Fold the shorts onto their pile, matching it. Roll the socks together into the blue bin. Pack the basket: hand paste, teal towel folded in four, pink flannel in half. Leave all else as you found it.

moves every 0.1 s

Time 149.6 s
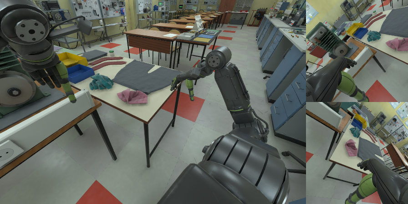C540 R531587369501600500431501572096t515488623i521606624m504606625r487607622l472604602e585592317 L430552325500600500570500428096t515512623i521394624m504394625r487393622l472396602e403524246 E457540

R500499499 L500499498
E490499
E466496
E433492
R500498498 E402488
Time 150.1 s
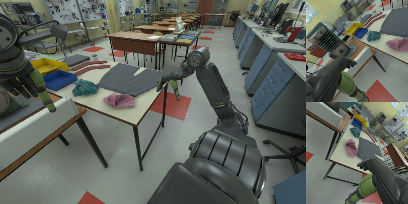C539 R507588372501600500419501559096t515488623i521606624m504606625r487607622l472604602e569593330 L415552311500600500581500441096t515512623i521394624m504394625r487393622l472396602e402525230 E447539

E383486
E381486
E398488
E430491
hold
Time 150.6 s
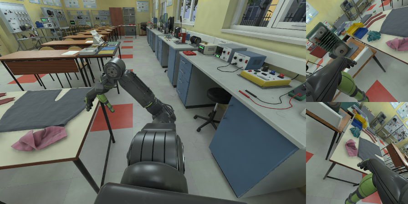C535 R432589356501600500400501510096t515488623i521606624m504606625r487607622l472604602e506594352 L384553257500600499600500491096t515512623i521394624m504394625r487393622l472396602e414526180 E416535

hold
hold
hold
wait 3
B500499500
B500497500
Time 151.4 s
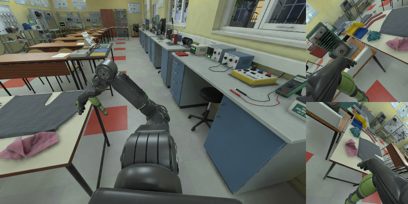C535 R428589354501600500400501506096t515488623i521606624m504606625r487607622l472604602e502594352 L383554253500600500600500494096t515512623i521394624m504394625r487393622l472396602e416526177 E414535

B500494501
B500490502
B500487502
B501484502
B501481502
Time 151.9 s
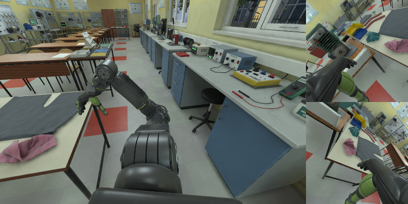C535 R428589354501600500400501506096t515488623i521606624m504606625r487607622l472604602e502595351 L383554254500600499600500494096t515512623i521394624m504394625r487393622l472396602e416526177 E414535

B501478503
B500475504
B501473504
B501470504
B501467504
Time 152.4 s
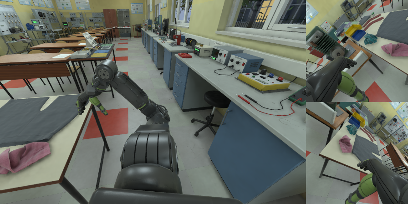C535 R428589354501600500400501506096t515488623i521606624m504606625r487607622l472604602e503594351 L383554253500600500600500494096t515512623i521394624m504394625r487393622l472396602e416526176 E414535

B501464505
B501461505
B501459506
B501456506
B501454506
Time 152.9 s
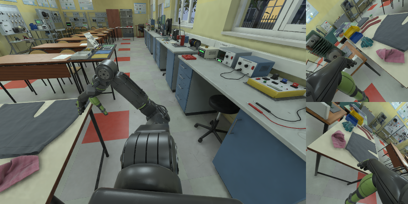C535 R428589354501600500400501506096t515488623i521606624m504606625r487607622l472604602e503594350 L383554254500600500600500494096t515512623i521394624m504394625r487393622l472396602e416526176 E414535

B501453507
B502451507
B502449507
R500499499 B502447507
B502445508
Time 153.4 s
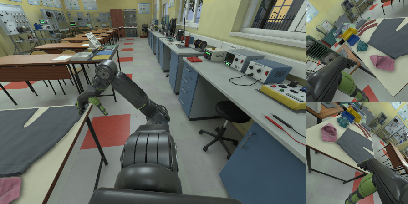C535 R428589354501600500400501506096t515488623i521606624m504606625r487607622l472604602e503594349 L383554253500600500600500494096t515512623i521394624m504394625r487393622l472396602e416526175 E414535

B502443508
B501441508
B501440508
B502440508
B502439509
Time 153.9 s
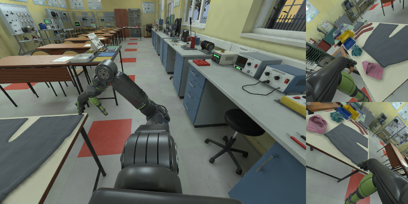C535 R428589354501600500400501506096t515488623i521606624m504606625r487607622l472604602e502594349 L383553253500600499600500494096t515512623i521394624m504394625r487393622l472396602e415526174 E414535

B502438509
L500499499 B502437509
B502436508
B502436509
B502436509
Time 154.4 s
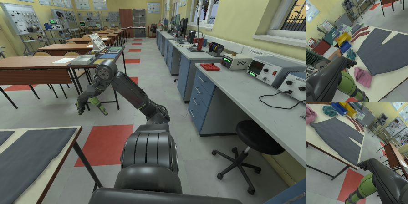C535 R428589354501600500400501506096t515488623i521606624m504606625r487607622l472604602e503594348 L383554253500600499600500494096t515512623i521394624m504394625r487393622l472396602e416526174 E414535

B502436509
B502436509
B502435509
B502437509
B502438508
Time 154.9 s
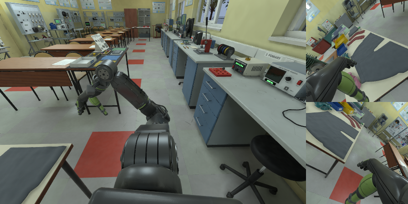C535 R428589354501600500400501506096t515488623i521606624m504606625r487607622l472604602e503594348 L383553253500600499600500494096t515512623i521394624m504394625r487393622l472396602e416526174 E414535

B502438508
B502439509
B502439509
B502441508
B502442508
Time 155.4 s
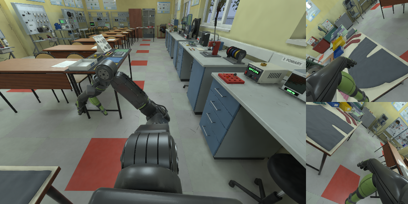C535 R428589354501600500400501506096t515488623i521606624m504606625r487607622l472604602e503594349 L383553253500600499600500494096t515512623i521394624m504394625r487393622l472396602e416526174 E414535

B502445508
B502446507
B502448507
B501449507
B501451507
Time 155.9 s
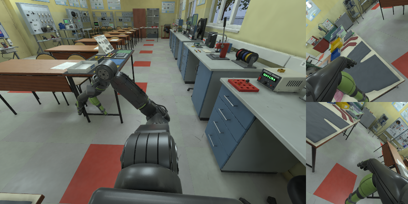C535 R428589354501600500400501506096t515488623i521606624m504606625r487607622l472604602e503594349 L383554253500600499600500494096t515512623i521394624m504394625r487393622l472396602e416526175 E414535

B501453506
B502455506
B502457506
B501460506
B501463505
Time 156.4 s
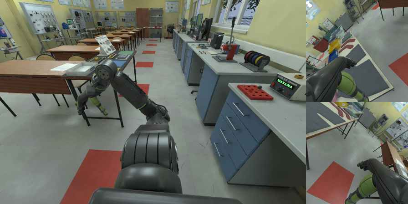C535 R428589354501600500400501506096t515488623i521606624m504606625r487607622l472604602e503594350 L383554253500600499600500494096t515512623i521394624m504394625r487393622l472396602e416526175 E414535

B501465505
B501467505
B500470504
B501474503
B501477503
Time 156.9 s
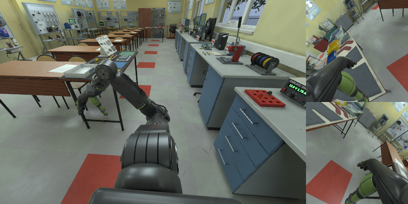C535 R428589354501600500400501506096t515488623i521606624m504606625r487607622l472604602e502594350 L383553253500600499600500494096t515512623i521394624m504394625r487393622l472396602e416526176 E414535

B501479503
B500482503
B500485502
B500488502
B500492501
